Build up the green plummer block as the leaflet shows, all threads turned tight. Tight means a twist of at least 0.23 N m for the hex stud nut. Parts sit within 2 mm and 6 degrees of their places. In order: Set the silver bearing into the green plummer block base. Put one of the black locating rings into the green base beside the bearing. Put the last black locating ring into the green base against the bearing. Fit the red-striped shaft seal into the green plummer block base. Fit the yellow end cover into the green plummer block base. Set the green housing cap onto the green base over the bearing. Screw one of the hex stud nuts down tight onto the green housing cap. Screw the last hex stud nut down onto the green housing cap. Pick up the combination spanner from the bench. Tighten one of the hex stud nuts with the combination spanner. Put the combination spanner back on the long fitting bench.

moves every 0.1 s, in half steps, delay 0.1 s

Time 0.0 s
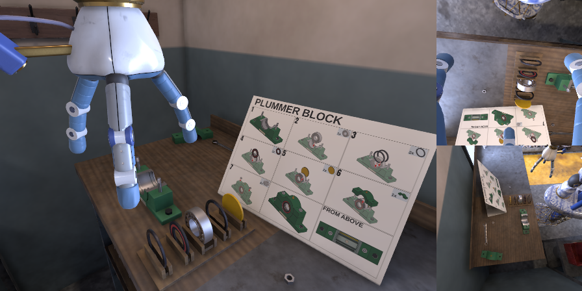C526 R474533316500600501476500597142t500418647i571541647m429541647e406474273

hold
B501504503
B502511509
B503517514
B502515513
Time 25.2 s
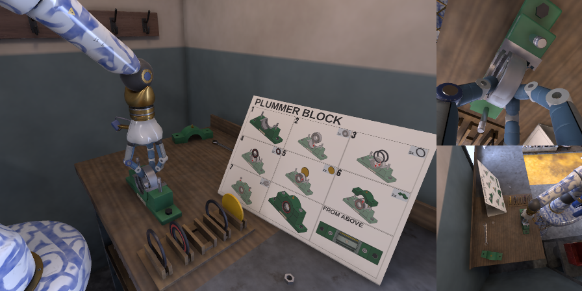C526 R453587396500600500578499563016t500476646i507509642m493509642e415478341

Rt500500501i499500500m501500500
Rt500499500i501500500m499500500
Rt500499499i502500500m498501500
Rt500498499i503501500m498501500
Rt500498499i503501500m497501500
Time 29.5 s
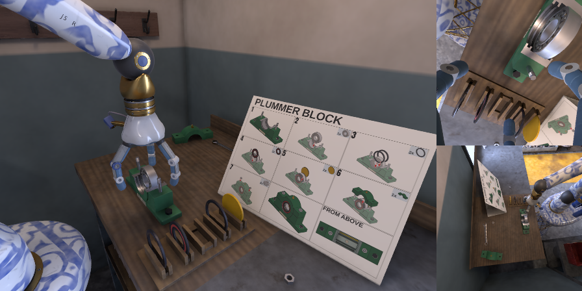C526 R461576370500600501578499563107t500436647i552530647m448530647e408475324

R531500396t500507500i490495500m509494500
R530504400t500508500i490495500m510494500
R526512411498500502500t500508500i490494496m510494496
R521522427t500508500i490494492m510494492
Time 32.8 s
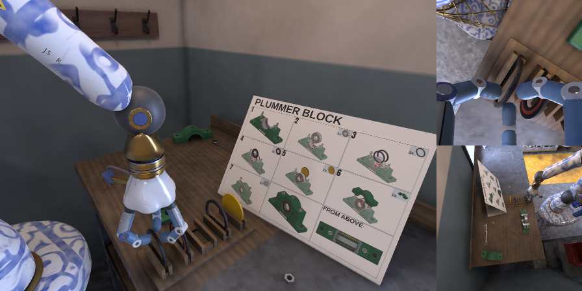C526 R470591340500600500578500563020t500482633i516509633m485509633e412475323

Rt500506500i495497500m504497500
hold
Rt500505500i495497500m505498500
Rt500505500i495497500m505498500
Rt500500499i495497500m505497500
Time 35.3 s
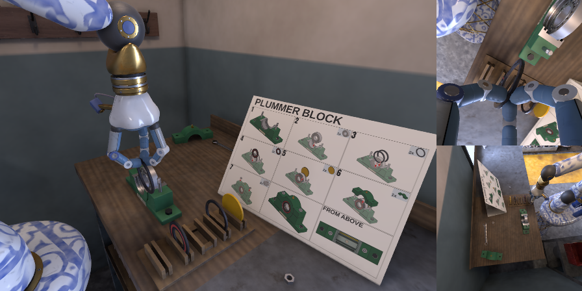C526 R460563363502600501578497563003t500489632i507505631m493505631e400474313

R462508598504500499500
R463518591
R470532578504500499500
R478546557
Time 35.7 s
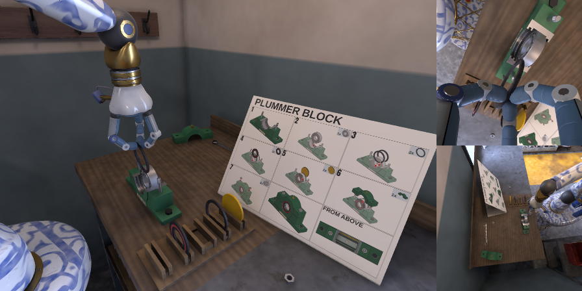C526 R452564384503600502578496562003t500489632i507505631m493505631e404474322

R487556532
R495556515
R497548505i497493497m504495496
R498534500
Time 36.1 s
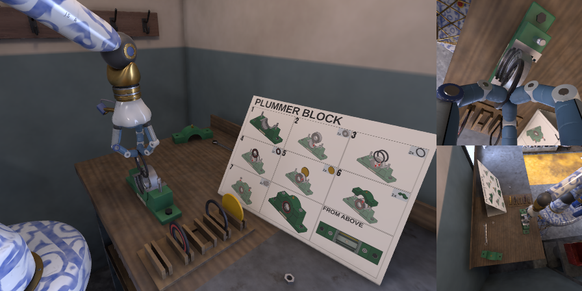C526 R449575393504600503578495562003t500489632i507505631m493505631e409475329

R500516498
hold
hold
R502500502497502504500
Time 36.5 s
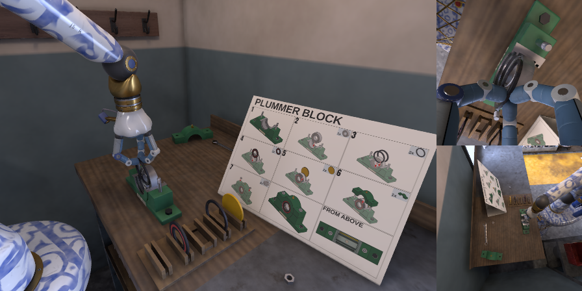C526 R449580393504600504578495562003t500489632i507504632m493505631e410476331

R503504507493502507500
R506506509492504509500m503494497
R505504507494504509500
R502502502
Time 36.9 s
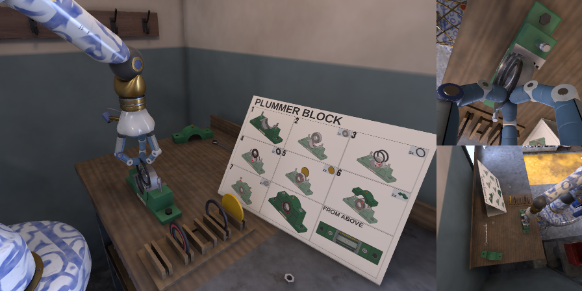C526 R449581394500600500579500561003t500489632i507504632m493504631e412476335

hold
R500506500
R500510500
R500512500
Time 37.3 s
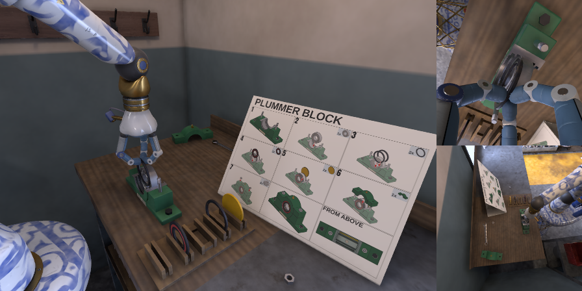C526 R449581394497600499580503560003t500488632i507504632m493504631e413477337

R500510500
R500510500
R500510500
Rt500508494i498494497m502494497
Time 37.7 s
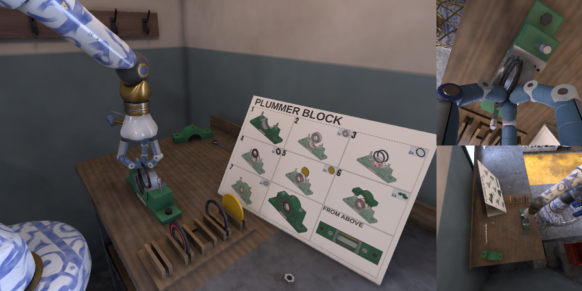C526 R449584394497600499580503560003t500488632i507504632m493504631e414477338

R500502498
hold
hold
Rt500506496i498496498m502496498
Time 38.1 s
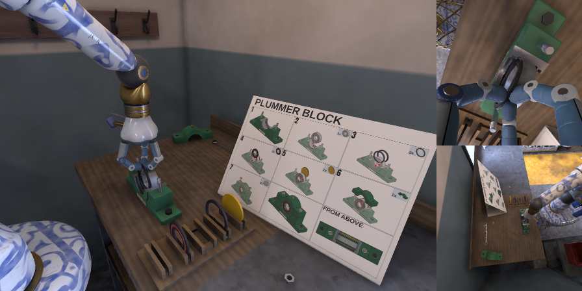C526 R450585394497600499580503560003t500488632i507504632m493504631e414477338

Rt500502498i499498499m500498499
Rt500499500i501500500m499500500
Rt500499500i501501500m499501500
Rt500499500i502501500m498501500
Rt500498500i503501500m498501500
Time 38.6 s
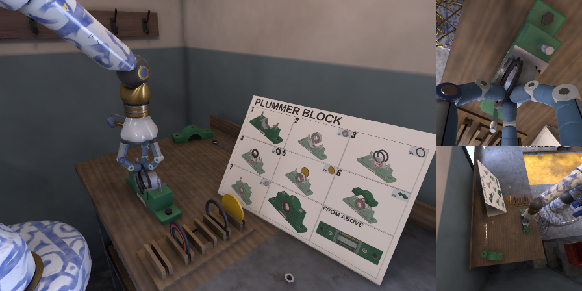C526 R450585394497600499580503560006t500486633i508505632m492505632e414477338

Rt500497500i503501500m497501500
Rt500499499i504502500m497502500
Rm497501500
Rt500501500m498501501
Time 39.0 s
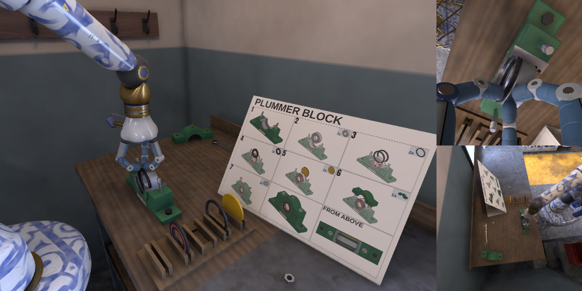C526 R450585394497600499580503560013t500484632i512507632m489507632e414477338

Rm498501501
hold
hold
hold
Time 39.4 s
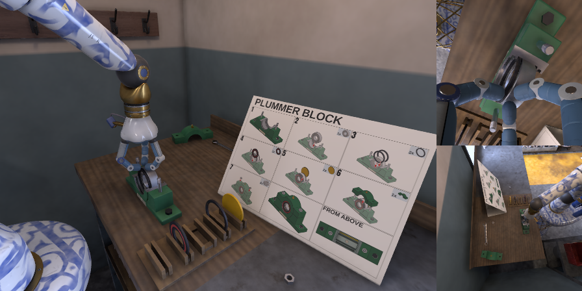C526 R450585394497600499580503560015t500485632i513507632m487508632e414477338

R500490500t500494500i505503500m495503500
R500480500500498498500t500488500i510506500m490505500
R504478503t500484500i514508501m486508500
R507484506500498498500t500486505i515509508m485509507
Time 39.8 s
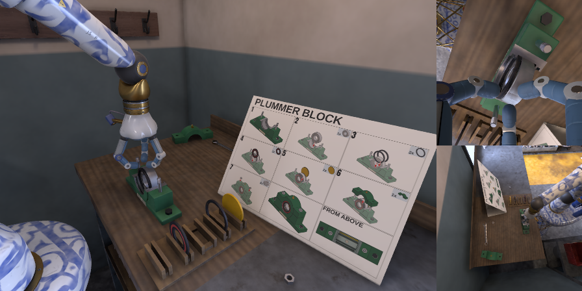C526 R450582394498600499579502561030t500476633i520511632m480511632e414477337

R509492506500498498500t500488508i512507508m488507508
R509496504502498498500i507504506
R511496506502498498500
R511496506500498498500t500499501
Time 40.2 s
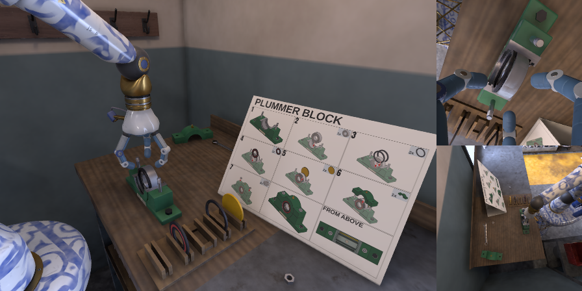C526 R452580395500600500578500562061t500462640i533519640m467519640e413477337

Rt500497502
Rt500499500
R500500500t500501499
Rt500501499
